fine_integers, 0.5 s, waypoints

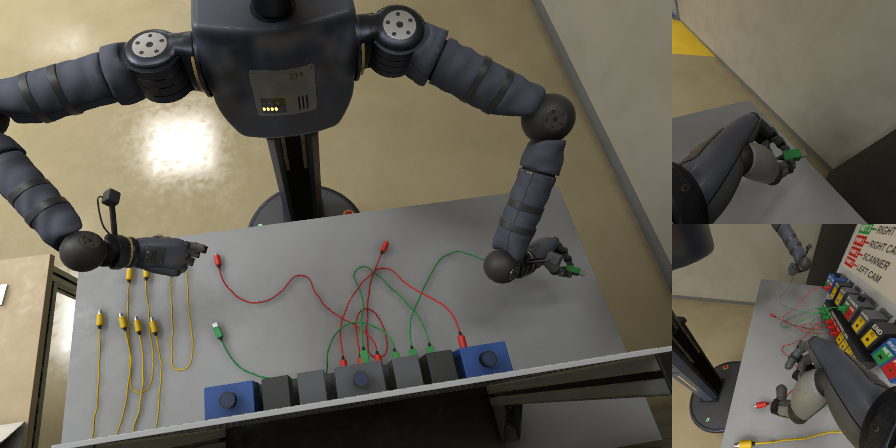R 321 -255 227, -43 16 -89, 35 94 0, 14, tips 17 27 106, 17 68 108, 6 44 74, -10 41 66, -21 39 60. L 476 606 145, 45 72 -53, 86 -50 5, 4, tips 15 -33 124, 16 -59 126, 7 -45 63, -10 -43 57, -22 -42 52. Base. Camera 709 10 1108, -40 7 -91, 15 99 1
32131,-25544,22736,-4688,-26262,-1130,1433,1709,2660,10642,1708,6815,10773,625,4370,7424,-983,4070,6575,-2143,3878,5970,47558,60620,14524,-20790,-12388,-11857,391,1544,-3341,12427,1553,-5944,12590,664,-4519,6344,-1047,-4289,5652,-2178,-4183,5162,0,0,0

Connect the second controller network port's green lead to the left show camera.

32162,-25550,22723,-4690,-26264,-1132,1494,1705,2584,10595,1701,6807,10766,624,4397,7388,-985,4069,6540,-2122,3876,5980,52975,51042,19670,-20877,-9071,-15206,0,1678,-4782,12031,1781,-4523,12091,660,-4516,6327,-1067,-4320,5622,-2178,-4183,5062,11,0,-6
